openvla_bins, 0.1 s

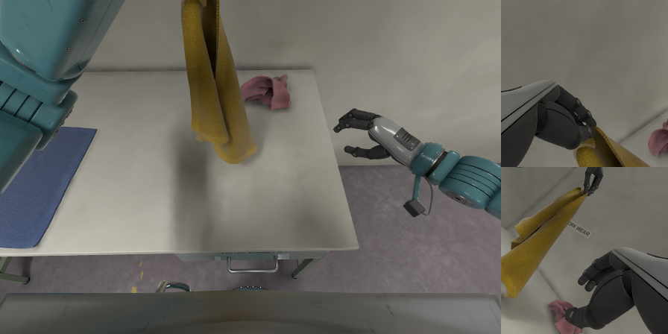R 211 -63 516, -48 -6 87, -48 -82 -32, 39, tips 15 20 125, 21 74 125, 4 74 125. L -61 -259 330, 4 6 100, 6 100 -7, 0, tips 14 -43 123, 22 -52 124, 3 -55 125. Base. Head 0 57. Camera 1424, 0 -54 -84

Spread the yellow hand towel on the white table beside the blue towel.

128 128 128 128 128 128 105 128 128 128 128 128 128 128 128 128 128 128 128 125 125 119 0 128 128 128 128 128 128 128 128 128 128 128 128 128 128
